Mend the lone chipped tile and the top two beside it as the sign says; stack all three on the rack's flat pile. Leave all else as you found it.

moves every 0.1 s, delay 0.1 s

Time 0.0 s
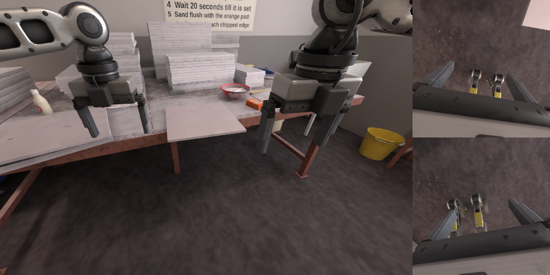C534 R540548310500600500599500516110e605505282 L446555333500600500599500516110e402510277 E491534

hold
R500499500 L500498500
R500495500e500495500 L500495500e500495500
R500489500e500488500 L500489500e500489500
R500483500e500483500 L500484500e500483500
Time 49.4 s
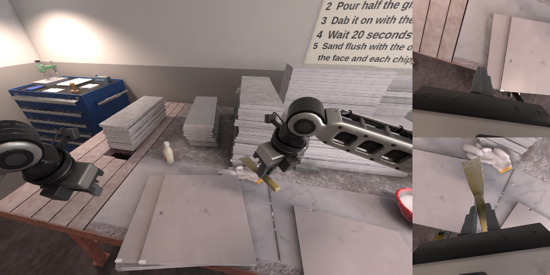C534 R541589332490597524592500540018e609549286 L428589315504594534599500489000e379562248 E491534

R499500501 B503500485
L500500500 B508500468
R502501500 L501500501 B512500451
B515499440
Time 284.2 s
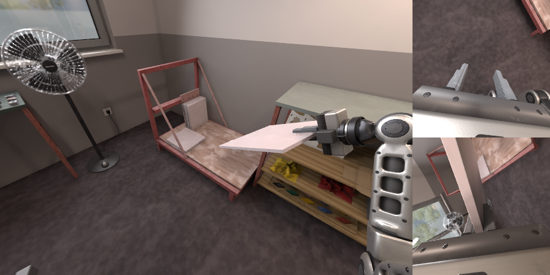C538 R570576352457555571528583452010e585599263 L419639270493587549599500513055e451600172 E482537

B562498473
B559499475
B555499477
B551499478
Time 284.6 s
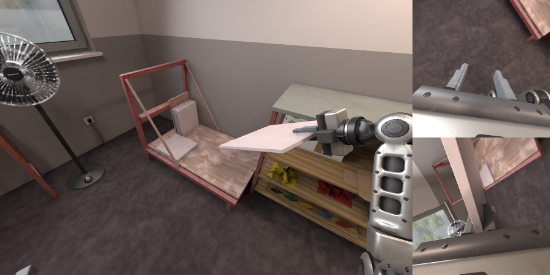C538 R570576352457555571528583452010e585599263 L419639270493587549599500513055e451600173 E482537

B547499480
B542499482
B537499484
R498488499 B532500486
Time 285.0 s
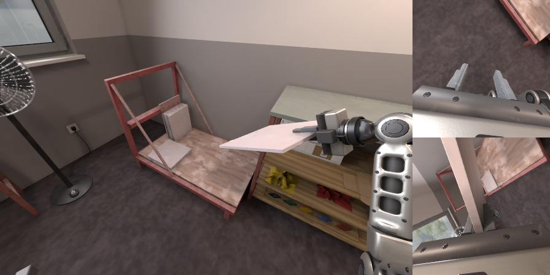C538 R570576352457556571528583452010e585599264 L419639270493587549599500513055e450600174 E482537

B527500489
B522500491
B516500493
B510500495
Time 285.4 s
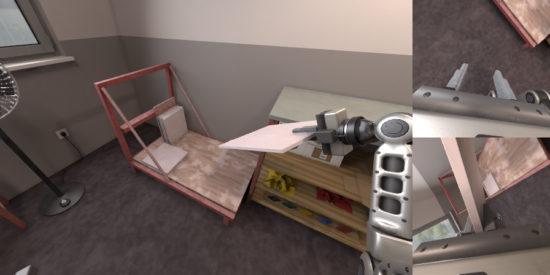C538 R570576352457555571528583452010e584599265 L419639270493587549599500513055e450600175 E482537

B505500498
B506500503
B515500510
B528500518
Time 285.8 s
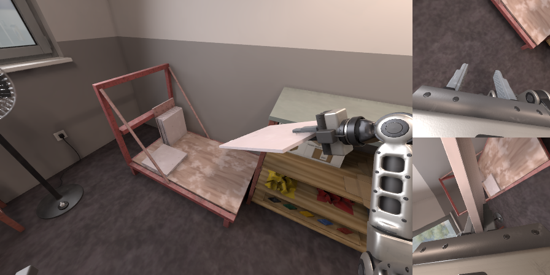C538 R570576352457556571528583452010e584599265 L419639270493587549599500513055e449600176 E482537

B541501525
R496490502 L499501499500499500500 B551502531
R496490502509499504500 B558502536
L499500499 B562502539
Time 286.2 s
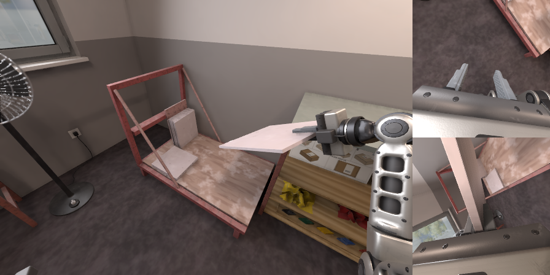C538 R570576352457556571528583452010e586599262 L419639270493587549599500514055e450600174 E482537

B564502540
R499488500508501504500 B563502539
R498488499 B560502537
B554502534
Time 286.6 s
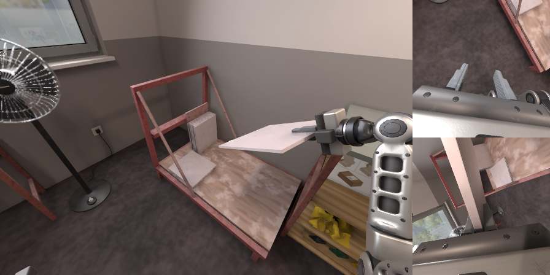C538 R570576352458556571528583452010e586599261 L419639269493587549599500514055e450600173 E482537

R499488498509499504500 B546502529
B535501522
B523500515
R501488498508501503500 L501499499 B510500507
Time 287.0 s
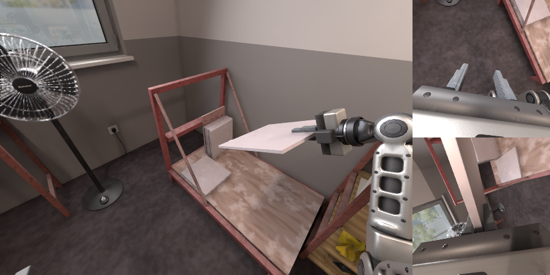C538 R570576352457555571529583453010e585599263 L419639269493587549599500514055e450600175 E482537

hold
R500488497
hold
R499489500508500505500
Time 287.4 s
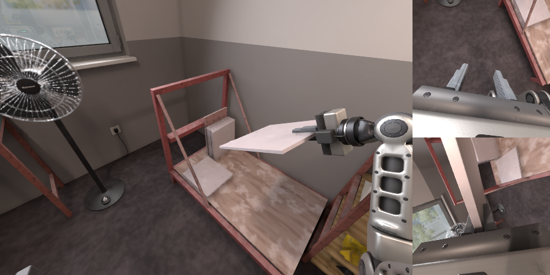C538 R570576352458556572530583453010e584599266 L419639270493587549599500514055e450600176 E482537

L499500499
R498489500
hold
R498489500508500505500
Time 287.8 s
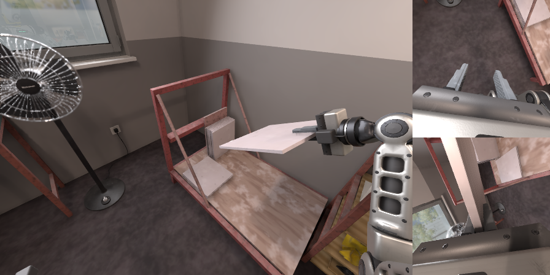C538 R570576352458556572529583453010e584599265 L419639270493587549599500514055e450600176 E482537

hold
R500494497507500504500
B504500500
B512500500
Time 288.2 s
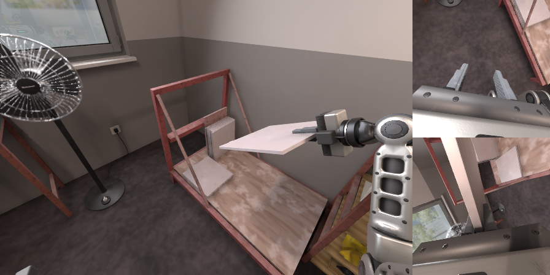C538 R570577351458556571529583452010e584599265 L419639270493587549599500514055e450600176 E482537

B522500500
B532500501
R498489501 B542500501
B550500501
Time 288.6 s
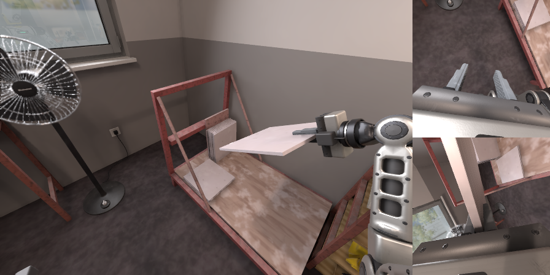C538 R570577351458556571529583452010e585600263 L419639270492587549599501514055e451600174 E482537

B556500500
B561500501
B565500501
B568500501
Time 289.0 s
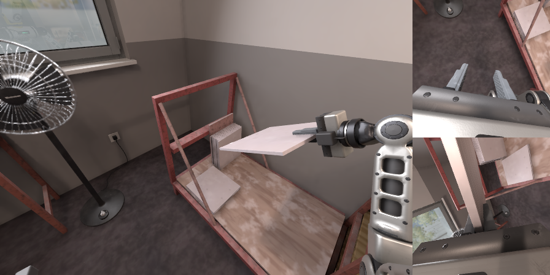C538 R570577351458557571529583452010e585599261 L419639270492587549599500514055e451600173 E482537

B569500501
B568500501
B565500501
B561500500
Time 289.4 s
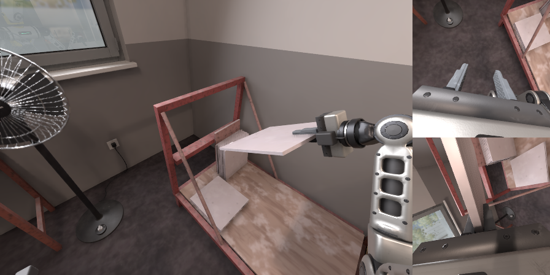C538 R570577351458556571529583452010e585599261 L419639270493587549599500514055e451600172 E482537

B557500500
B550500501
B542500501
B534500500
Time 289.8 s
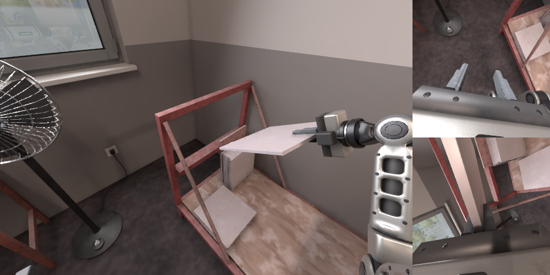C538 R570577351458557571529583452010e585599262 L419639269493587549599500514055e451600174 E482537

B525500500
B514500500
hold
hold
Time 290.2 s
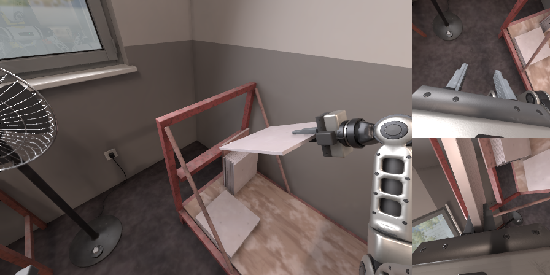C538 R570577351458556571529583452010e584599264 L419639270493587549599500514055e450600175 E482537

hold
hold
hold
R500494497507500504500
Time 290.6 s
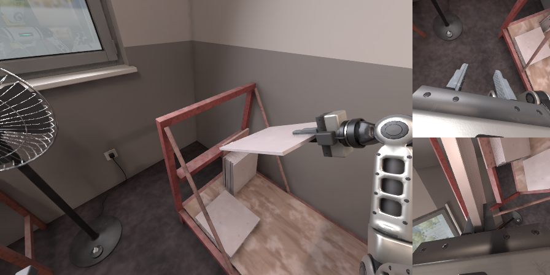C538 R570577351458557571529582452010e584599265 L419639270493587549599500514055e450600176 E482537

R500496497 L500502499
R500498498e503504504 L500506499e500506500
R499499500e503508507 L500510499e500512500
R498503500e498514506 L499514499e500515500
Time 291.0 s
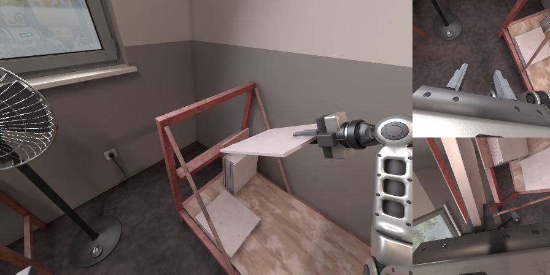C538 R571578351458558570530582450010e585598264 L419639270493587549599500514055e450599176 E482537

R498507499e495517505 L499516499e500515500
R499510499e495520504 L499520499e500519500
R499514499e495523505 L500523499e500522500
R499517499e494525503 L500527500e500522500
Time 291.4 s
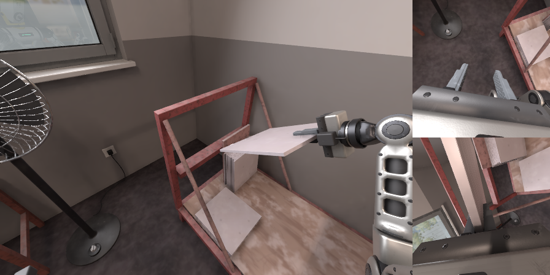C538 R571577351458558570530582450010e586597264 L419639270492587549599500514055e450599176 E482537

R498520499e492526501 L500530500e501522500
R498518499e493525502 L499528499e501522500
R499513500e496523505 L499523499e500522500
R499511500e496523506 L500522499e500522500
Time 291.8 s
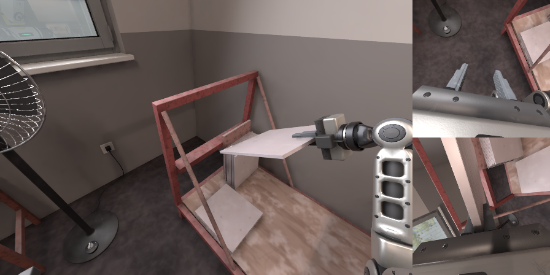C538 R571580351458558570530581450010e585598263 L419641270492587549599501514055e450599176 E482537

R499512499e495523505 L500522499e500522500
R498513499e495523505 L500522499e500522500
R498512499e496523505 L500522500e500522500
R498512500e496523505 L500522500e500522500
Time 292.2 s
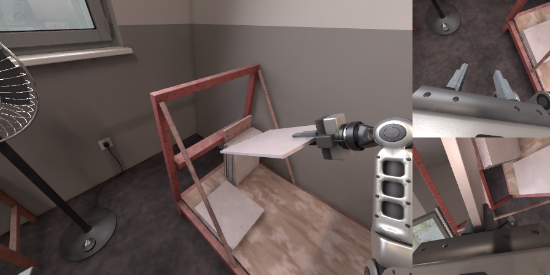C538 R571579351458558570530581450010e585598263 L419641270493587549599500514055e450599176 E482537

R499512500e496523505 L499523500e500522500
R499513499e495523505 L499523499e500522500
R499513499e495523505 L500523499e500522500
R498513499e495523505 L500523499e500522500
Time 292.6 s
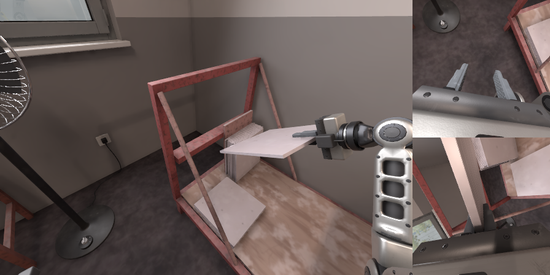C538 R571579351458558570530582450010e585598263 L419641270492587549599500514055e450599176 E482537

R498513500e495523505 L500523500e500522500
R498513500e495523505 L500523500e500522500
R499513499e496523505 L500522500e500522500
R499512499e496523505 L499522499e500522500
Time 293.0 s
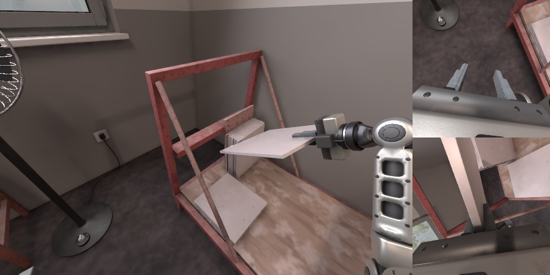C538 R571580351458558570530581450010e585598263 L419641270492587549599500514055e450599176 E482537

R499511499e496523506 L499521499e500522500
R499512500e495523506 L500522500e501522500
R499513500e495523505 L500523500e501522500
R499513500e496523505 L500523500e500522500
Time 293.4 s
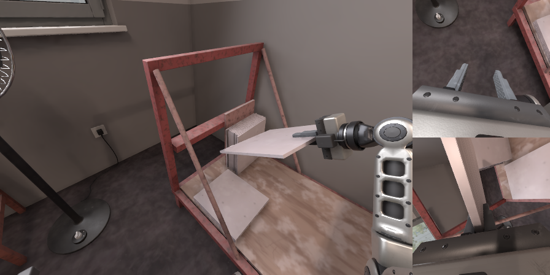C538 R571579351458558570530582450010e585598263 L419641270492587549599500514055e450599176 E482537

R498513500e496523505 L500523499e500522500
R498512500e495523505 L500523500e500522500
R498513499e495523505 L500523500e500522500
R499512499e496523505 L500522500e500522500
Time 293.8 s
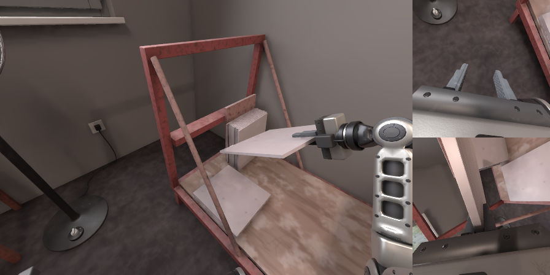C538 R571579351458558570530581450010e585598263 L419641270493587549599500514055e450599176 E482537

R499511500e496522506 L500520499e500522500
R499507500e497521509 L500517499e500522501
R499503500e497517509 L500514500e500519501
R499499500e493512505 L500510500e500511501
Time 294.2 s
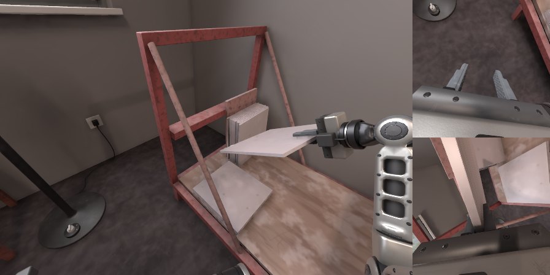C538 R571578351458558569530581450010e586598264 L419639270492587549599501514055e450599176 E482537

R499496500e491507502 L499506500e500504500
Re493504502
R498491500e494501502
Re495501503
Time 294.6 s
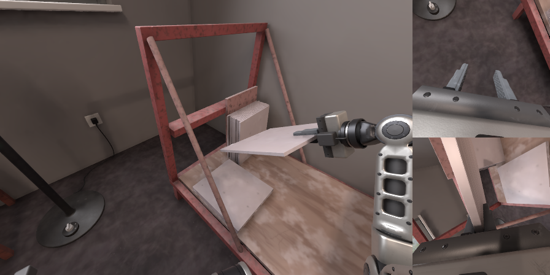C538 R571578351458558570530582450010e586599264 L419639270493587549599500514055e450600176 E482537

Re494500502
Re493500502 L500500500
Re492500500
Re493500501
